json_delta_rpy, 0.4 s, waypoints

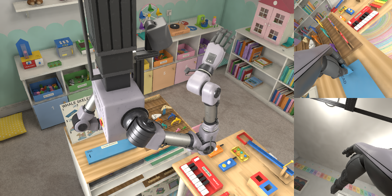R 461 -76 909, 87 49 4, -2 -3 100, 96, tips 15 -12 123, 26 105 124, 5 106 125, -16 106 122, -40 102 103. L 154 256 71, -33 -5 -94, -94 -7 34, 1, tips 15 -38 125, 21 -54 126, 5 -55 125, -12 -43 55, -28 -41 50. Base. Camera -198 -848 1388, 29 71 -64, 93 -37 2

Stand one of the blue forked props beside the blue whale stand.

{"right": {"position": {"x": 0.1, "y": 0.0, "z": 0.1}, "thumb": {"thumb_x": 0.0, "thumb_y": 0.1, "thumb_z": 0.0}, "index": {"index_x": 0.0, "index_y": -0.1, "index_z": 0.0}, "ring": {"ring_x": 0.0, "ring_y": -0.1, "ring_z": 0.0}}, "left": {"position": {"x": 2.0, "y": 0.2, "z": -3.1}, "rotation": {"roll": 0.0, "pitch": 0.0, "yaw": -0.1}, "grip": 0.00, "thumb": {"thumb_x": 3.6, "thumb_y": -19.7, "thumb_z": -7.2}, "index": {"index_x": -0.9, "index_y": 12.2, "index_z": -4.4}, "middle": {"middle_x": 0.0, "middle_y": 7.9, "middle_z": -4.3}, "ring": {"ring_x": 0.1, "ring_y": 0.0, "ring_z": -0.1}, "little": {"little_x": 0.2, "little_y": -0.1, "little_z": -0.1}}}
